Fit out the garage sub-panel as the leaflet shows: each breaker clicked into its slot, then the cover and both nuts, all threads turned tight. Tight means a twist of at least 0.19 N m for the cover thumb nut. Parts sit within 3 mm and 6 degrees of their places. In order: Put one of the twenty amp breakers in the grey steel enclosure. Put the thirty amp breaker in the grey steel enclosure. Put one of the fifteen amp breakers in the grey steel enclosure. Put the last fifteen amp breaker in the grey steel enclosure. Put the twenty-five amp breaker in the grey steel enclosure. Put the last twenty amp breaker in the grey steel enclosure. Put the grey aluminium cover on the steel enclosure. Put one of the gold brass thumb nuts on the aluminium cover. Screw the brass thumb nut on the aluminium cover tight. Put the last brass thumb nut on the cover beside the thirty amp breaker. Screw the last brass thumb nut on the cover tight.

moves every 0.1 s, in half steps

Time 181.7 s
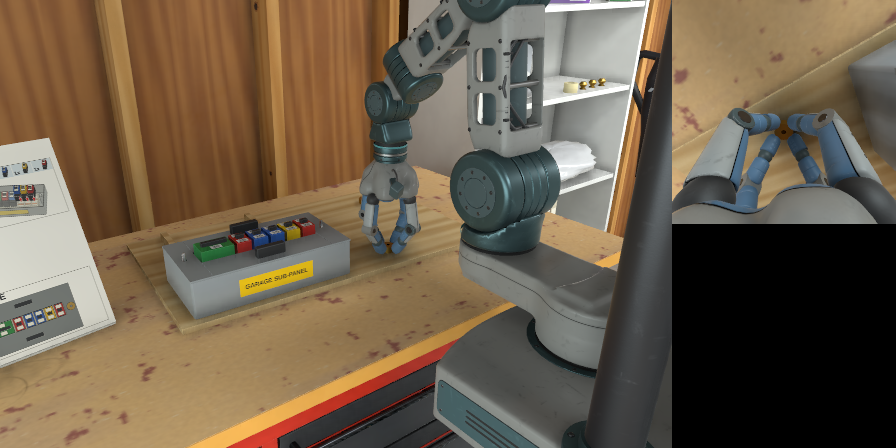C523 R526609490500600500427500569021t500480658i520500658m500521658r479500658e557500443

R500466500t500505497i490500495m500489494r509500495
R500432500t500509495i485500491m500483491r515500492
R497406501
R488406497500494500500m500485493
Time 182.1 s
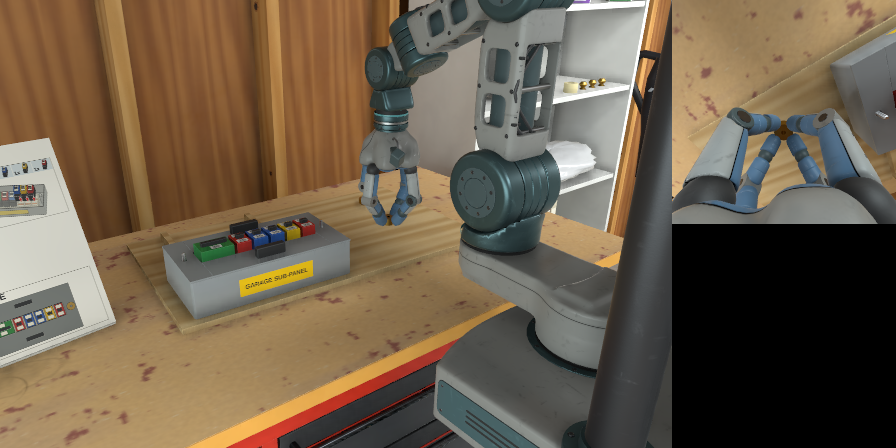C523 R526593490499600501427499568019t500481657i518500657m500519657r480500657e562499436

R472422492498486499500
R451454489498476499500
R432482485498468499500
R421498481500462500500
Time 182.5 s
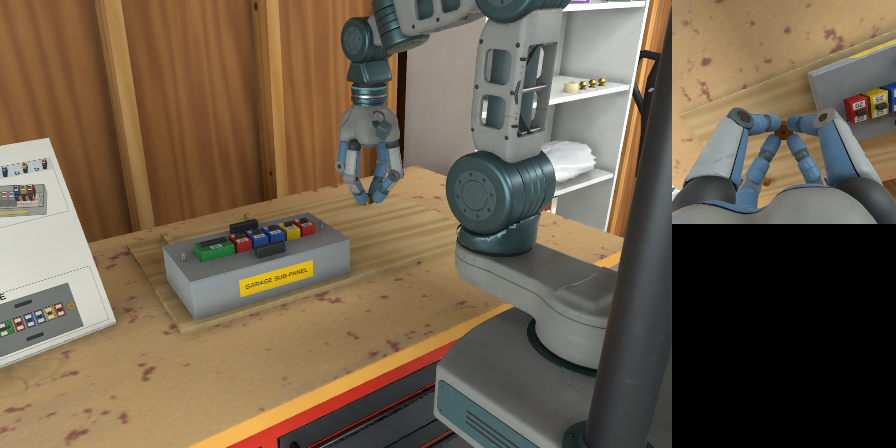C523 R515584487500600500415500553019t500481657i518500657m500519657r480500657e561499435

R418504481500462500500
R422512482500462500500
R429518483500464500500
R444518488501472503500
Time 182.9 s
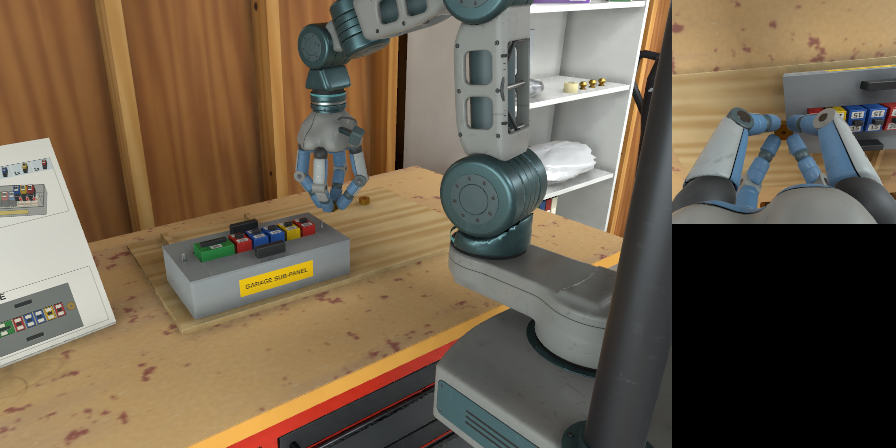C523 R499587483501600500404501528019t500481657i518500657m500519657r480500657e551500439

R465512493501482503500
R484506495
hold
hold
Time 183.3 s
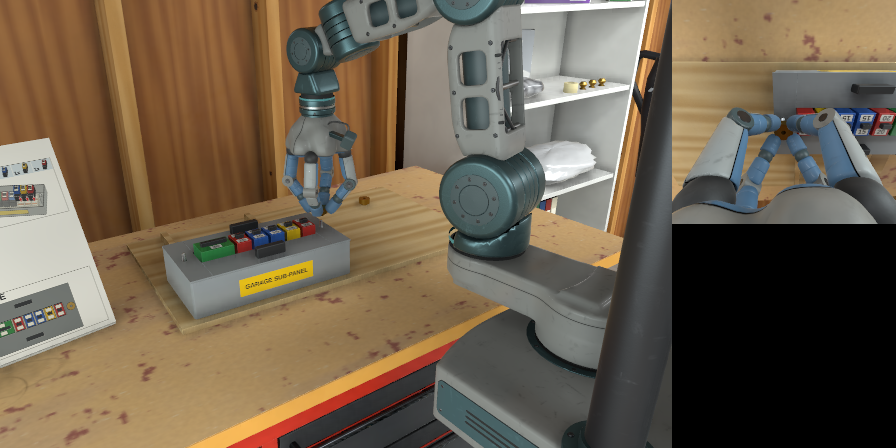C523 R495587482500600500403500523019t500481657i518500657m500519657r480500657e549500440

hold
hold
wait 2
R501506503
R501510503
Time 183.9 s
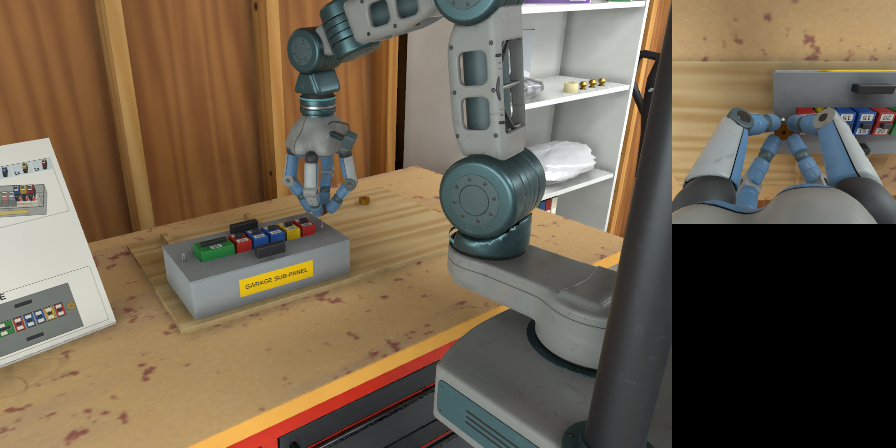C523 R496588483500600500403500524019t500481657i518500657m500519657r480500657e549500440

R501514503
R500516500
R500516500
R500512500
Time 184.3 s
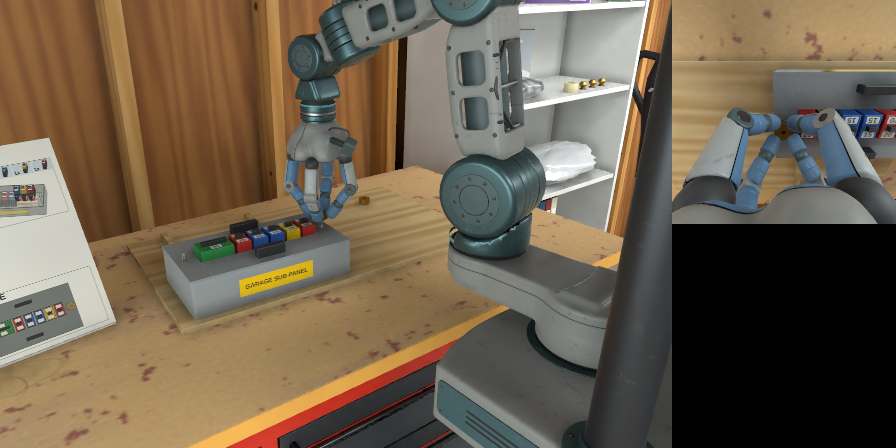C523 R495590483500600500403500524019t500481657i518500657m500519657r480500657e548500440

R500508500
hold
hold
hold
Rt500504498i493500497m500492497r507500497
